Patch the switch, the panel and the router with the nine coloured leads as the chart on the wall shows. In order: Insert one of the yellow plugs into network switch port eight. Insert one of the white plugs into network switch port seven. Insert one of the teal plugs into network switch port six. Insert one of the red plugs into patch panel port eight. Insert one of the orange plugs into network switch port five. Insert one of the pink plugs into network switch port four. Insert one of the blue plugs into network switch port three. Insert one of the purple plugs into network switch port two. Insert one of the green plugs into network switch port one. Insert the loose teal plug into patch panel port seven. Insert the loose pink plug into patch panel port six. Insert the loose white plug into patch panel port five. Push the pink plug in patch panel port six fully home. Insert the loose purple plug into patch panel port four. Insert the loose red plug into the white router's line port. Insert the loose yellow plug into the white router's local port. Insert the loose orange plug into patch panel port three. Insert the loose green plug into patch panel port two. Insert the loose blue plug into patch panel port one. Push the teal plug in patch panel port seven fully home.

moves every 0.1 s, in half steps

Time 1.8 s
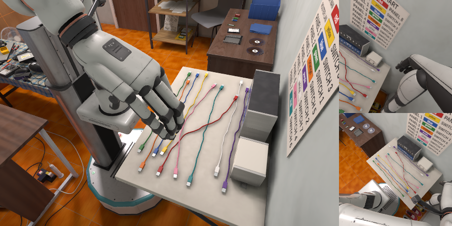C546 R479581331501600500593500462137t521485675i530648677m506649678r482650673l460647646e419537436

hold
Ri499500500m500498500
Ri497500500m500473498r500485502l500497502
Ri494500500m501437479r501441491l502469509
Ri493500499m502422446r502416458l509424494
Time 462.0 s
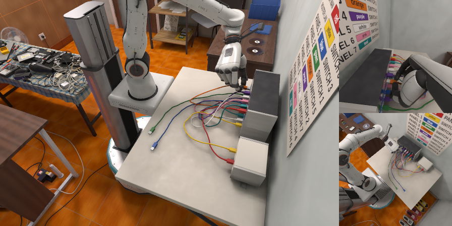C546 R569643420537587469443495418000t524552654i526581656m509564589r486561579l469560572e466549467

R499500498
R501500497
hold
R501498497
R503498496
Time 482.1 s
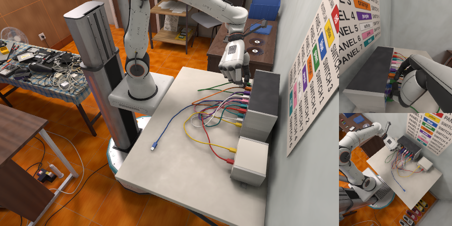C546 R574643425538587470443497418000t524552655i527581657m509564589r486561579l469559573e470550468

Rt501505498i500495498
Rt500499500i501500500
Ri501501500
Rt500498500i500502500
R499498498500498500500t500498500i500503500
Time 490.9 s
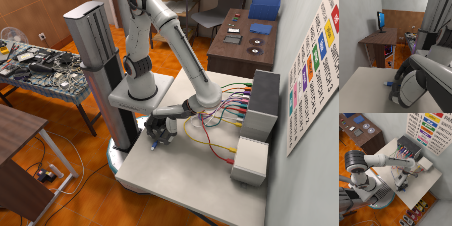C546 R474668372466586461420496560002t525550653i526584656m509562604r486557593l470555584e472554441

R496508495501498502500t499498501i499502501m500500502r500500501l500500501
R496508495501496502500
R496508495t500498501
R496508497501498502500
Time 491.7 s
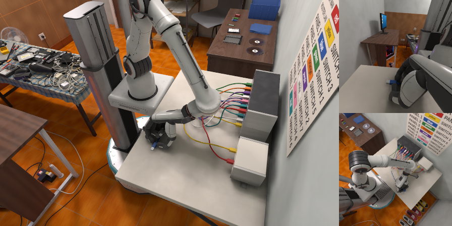C546 R473672369465585461419493558005t524548655i525586657m509562606r486557594l470555585e474556439

R498500501
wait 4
R499498503
hold
hold
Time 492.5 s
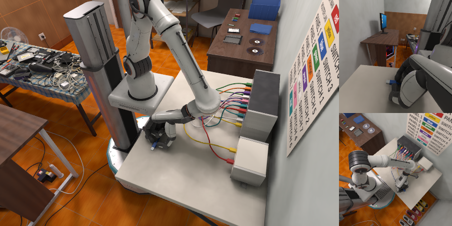C546 R473672370465585461419493558005t524548655i525586657m509562606r486557594l470555585e474556439

R500500500t500502500
Rt500506500i501495500
hold
Ri501495500
Rt500501498i500498498m500500499
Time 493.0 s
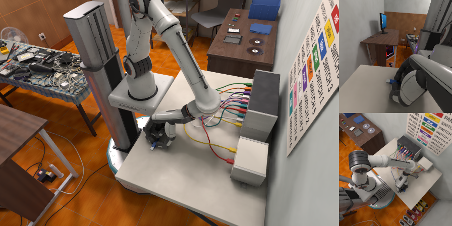C546 R473672370465585461419493558000t524551655i526583657m509562606r486557594l470555585e474556439

Rt501506496i501493496m500500496r500500497l500501497
Rt502511494i502489494m500499495r500500496l501500496
R498498501t502512494i502488494m500500495r500500496l501501496
R498496501t502513494m500500495r500500496l501501496
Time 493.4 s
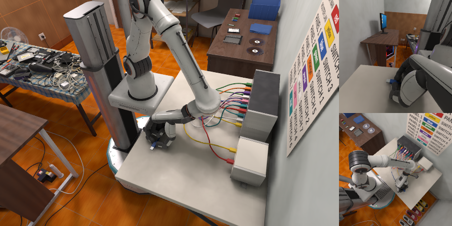C546 R473672370465585461419493558000t525552654i526582656m509561600r486557590l470556581e474556439

R501490502m500500495r500500496
R501484502m500500496r500500496l500501497
R498478501m500500496r500501496l500501497
R498472501m500500496r499501496l500501497
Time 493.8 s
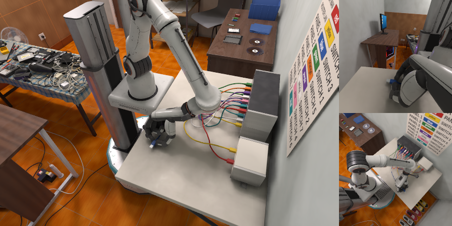C546 R473669370466585461419493558000t525552654i526582656m509562595r486558585l470558577e472555440

R500470500m500500496r499501496l500501497
R500472500m500501496r499501496l500501497
R498482501
R498492501
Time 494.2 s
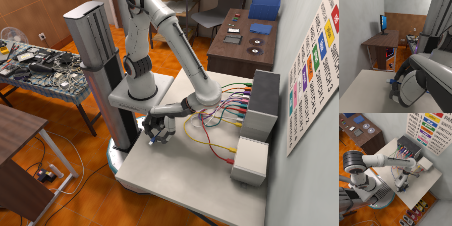C546 R473664370466586461418493558000t525552654i526582656m509563590r486559580l469559573e470554443

Rm500502499r500502499l500500499
hold
hold
R504492509501494502500
R512480521501486502500
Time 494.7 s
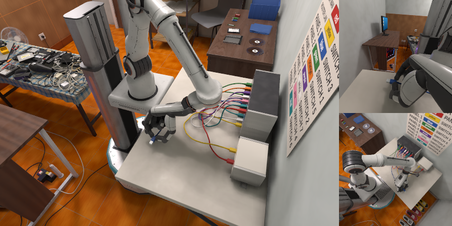C546 R474663371466585461417492555000t525552654i526582656m509564589r486560580l469559572e470553443

R520468533500478500500
R524462542500472500500
R527458547500468500500
R530456550502464499500
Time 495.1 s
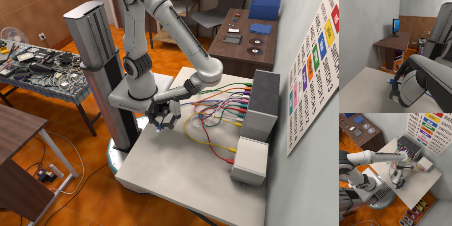C546 R479655378475585454408493538000t525552654i526582656m509564589r486560580l469559572e462549456

R534458553502464499500
R536462554500466500500
R540466552500466500500
R541468554502466499500
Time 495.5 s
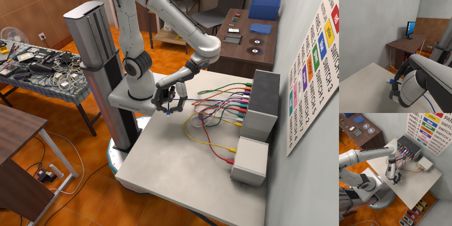C546 R489646391490586449401493507000t525552654i526582656m509564589r486560580l469559572e450548467

R544468557502464499500
R550472558502464499500
R552478559503464501500
R557480559503464501500
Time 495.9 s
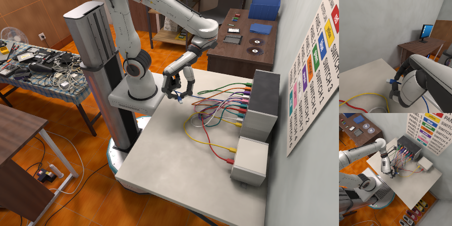C546 R501640405504586449402492479000t525552654i526582656m509564589r486560580l469559572e439548470

R560486562502464499500
R566492564504464498500
R569496567504464498500
R574498567504464498500
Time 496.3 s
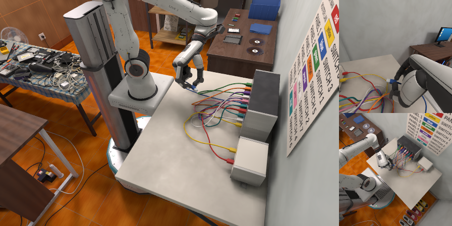C546 R516638419517586452412492454000t525552654i526582656m509564589r486560580l469559572e436549467

R577500565504464498500
R580502562504462500500
R584504556504462500500
R588504551504464498500
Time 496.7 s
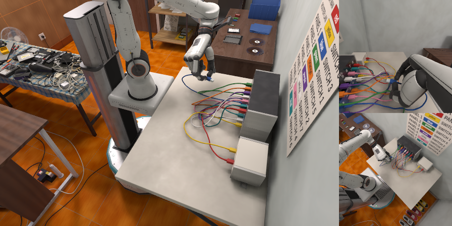C546 R534639433529587460427492432000t525552654i526582656m509564589r486560580l469559572e443548466

R593508538504466498500
R598510520504468498500
R598512502502472499500
R597512490501478497500
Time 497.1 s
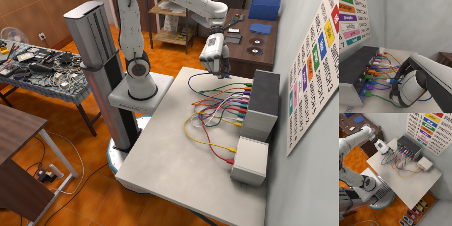C546 R553641438535587466442492419000t525552654i526582656m509564589r486560580l469559572e454548468

R586512481503486496500
R571508478503492496500
R554506479501496497500
R539504484
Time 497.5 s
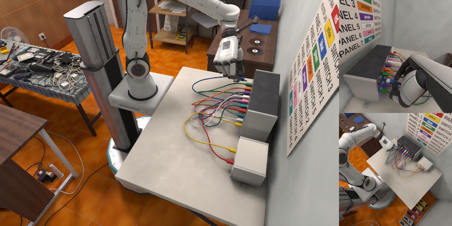C546 R570643434538588470448493415000t525552654i526582656m509564589r486560580l469559572e466549470

R524502489
hold
hold
R496500497499498498500
